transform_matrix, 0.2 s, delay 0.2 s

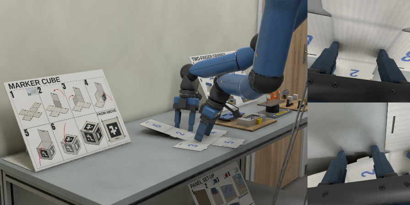R 585 -78 18, -4 22 -97, -99 -16 0, 49. L 471 -34 18, 35 5 -93, -15 99 0, 75. Base. Camera -357 1412 496, 58 -79 -21, -81 -59 0
right matrix: 0.155 -0.987 -0.037 0.585 -0.963 -0.159 0.220 -0.078 -0.223 0.002 -0.975 0.018; gripper: 0.049
left matrix: -0.923 -0.150 0.355 0.471 -0.140 0.989 0.053 -0.034 -0.359 -0.001 -0.933 0.018; gripper: 0.075
base: 0.000 0.000 0.000

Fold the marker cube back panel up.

right matrix: 0.117 -0.991 -0.064 0.579 -0.862 -0.134 0.490 -0.078 -0.494 -0.002 -0.869 0.037; gripper: 0.040
left matrix: -0.929 -0.141 0.342 0.467 -0.132 0.990 0.050 -0.031 -0.345 0.001 -0.939 0.007
